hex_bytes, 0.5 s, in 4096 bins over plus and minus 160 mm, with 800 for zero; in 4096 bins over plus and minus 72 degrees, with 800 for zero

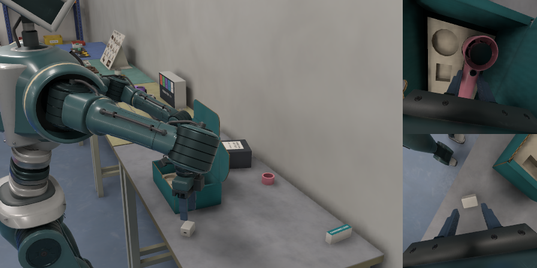R -42 630 1005, 0 100 -1, 35 1 94, 51. L -40 654 1266, 15 99 4, 92 -16 37, 33. Base. Camera 706, 0 36 93, 100 1 0

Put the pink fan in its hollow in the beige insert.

80080080080080080088F7FF7E985E800800800C04800800800
